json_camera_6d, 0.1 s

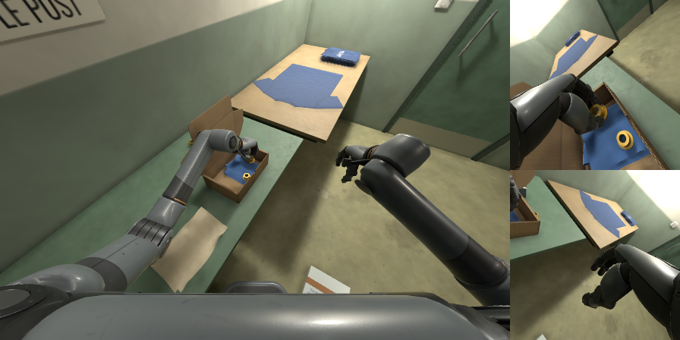R 295 3 568, 0 60 80, 14 -79 60, 50, tips 17 13 124, 27 80 125, 6 80 124, -16 80 121. L -21 -56 761, 5 55 83, -55 71 -44, 21, tips 16 -28 123, 25 -65 124, 6 -66 124, -14 -61 121. Base. Head 0 52. Camera 686, 0 -61 -79
{"right": {"position": [0.295, 0.003, 0.568], "rotation": [-0.990, -0.117, 0.082, 0.143, -0.790, 0.596], "gripper": 0.050, "thumb": [0.017, 0.013, 0.124], "index": [0.027, 0.080, 0.125], "middle": [0.006, 0.080, 0.124], "ring": [-0.016, 0.080, 0.121]}, "left": {"position": [-0.021, -0.056, 0.761], "rotation": [0.833, 0.438, -0.338, -0.551, 0.710, -0.438], "gripper": 0.021, "thumb": [0.016, -0.028, 0.123], "index": [0.025, -0.065, 0.124], "middle": [0.006, -0.066, 0.124], "ring": [-0.014, -0.061, 0.121]}, "base": [0.000, 0.000, 0.000], "head": [0.001, 0.909]}

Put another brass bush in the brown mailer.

{"right": {"position": [0.295, 0.003, 0.568], "rotation": [-0.990, -0.116, 0.083, 0.143, -0.790, 0.596], "gripper": 0.050, "thumb": [0.017, 0.013, 0.124], "index": [0.026, 0.080, 0.125], "middle": [0.006, 0.080, 0.124], "ring": [-0.016, 0.081, 0.121]}, "left": {"position": [-0.016, -0.049, 0.788], "rotation": [0.834, 0.437, -0.338, -0.550, 0.714, -0.433], "gripper": 0.006, "thumb": [0.019, -0.049, 0.117], "index": [0.024, -0.052, 0.120], "middle": [0.006, -0.059, 0.121], "ring": [-0.014, -0.062, 0.121]}, "base": [0.000, 0.000, 0.000], "head": [0.001, 0.909]}
